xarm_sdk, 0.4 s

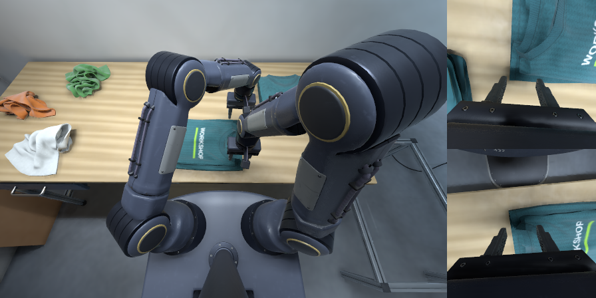R 310 -60 877, 0 9 -100, 1 100 9, 56. L 515 -61 877, 0 9 -100, 0 100 9, 56. Base. Head 0 63. Camera 36 0 1492, 45 0 -89, 0 -100 0
right.set_servo_cartesian([309.5, -60.2, 876.6, 174.7, -0.1, 179.6])
right.set_gripper_position(436)
left.set_servo_cartesian([515.1, -60.7, 876.9, 174.9, -0.2, 179.9])
left.set_gripper_position(429)
base.move(0.0, 0.0, 0.0)
head.move(0.1, 63.0)

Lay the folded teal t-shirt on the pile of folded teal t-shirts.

right.set_servo_cartesian([309.8, -57.8, 838.6, 174.2, -0.2, 180.1])
left.set_servo_cartesian([510.9, -58.6, 837.1, 174.1, -0.3, 179.8])
base.move(0.0, -0.1, 0.0)
